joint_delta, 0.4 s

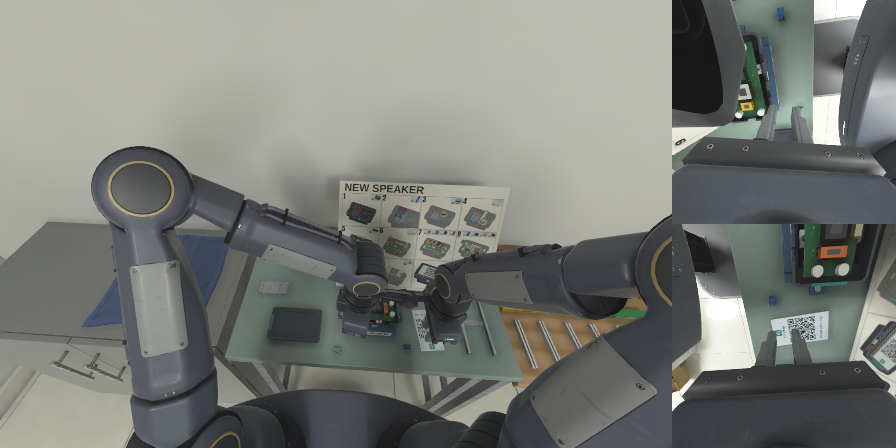R joints -35 19 -32 134 -19 32 -71, 309 -193 67, 0 0 -100, 100 3 0, 21. L joints -12 43 43 117 -49 59 -14, 301 -27 98, 0 0 -100, -98 20 0, 21. Torso joints 531. Base. Camera 51 5 694, 68 5 -73, 7 -100 0

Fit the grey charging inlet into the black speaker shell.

R450567533524522438581500 L512509459607417406531500 B500500500
